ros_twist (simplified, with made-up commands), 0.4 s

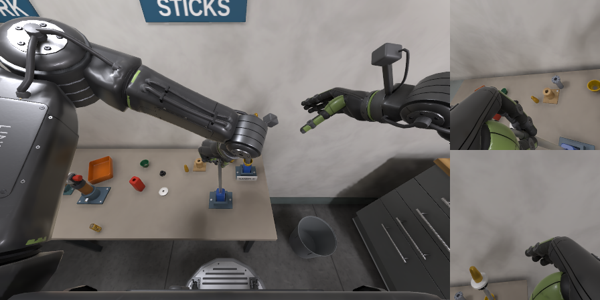R 461 -223 403, 23 63 -74, 94 -34 0, 96, tips 15 -12 123, 21 106 124, 4 106 125, -13 107 122, -28 104 102. L 401 11 272, 0 -2 -100, -76 -65 1, 2, tips 16 -37 124, 23 -50 124, 7 -58 126, -10 -40 60, -21 -40 54. Base. Head 0 49. Camera 102 -3 673, 66 0 -75, 0 -100 0

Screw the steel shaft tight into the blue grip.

right_twist: {linear: {x: 0.000, y: 0.002, z: 0.000}, angular: {x: 0.00, y: 0.00, z: 0.00}}
right_gripper: {position: 0.096}
right_thumb: {thumb_x: 0.000, thumb_y: 0.000, thumb_z: 0.000}
right_index: {index_x: 0.000, index_y: 0.000, index_z: 0.000}
right_middle: {middle_x: 0.000, middle_y: 0.000, middle_z: 0.000}
right_ring: {ring_x: 0.000, ring_y: 0.000, ring_z: 0.000}
right_little: {little_x: 0.000, little_y: 0.000, little_z: 0.000}
left_twist: {linear: {x: 0.001, y: 0.002, z: 0.003}, angular: {x: 0.01, y: -0.03, z: -2.05}}
left_gripper: {position: 0.000}
left_thumb: {thumb_x: 0.000, thumb_y: 0.000, thumb_z: 0.000}
left_index: {index_x: 0.000, index_y: 0.000, index_z: 0.000}
left_middle: {middle_x: 0.000, middle_y: 0.000, middle_z: 0.000}
left_ring: {ring_x: 0.000, ring_y: -0.001, ring_z: -0.003}
left_little: {little_x: -0.001, little_y: 0.000, little_z: -0.003}
cmd_vel: {linear: {x: 0.000, y: 0.000}, angular: {z: 0.000}}
head: {pan: 0.00, tilt: 0.00}
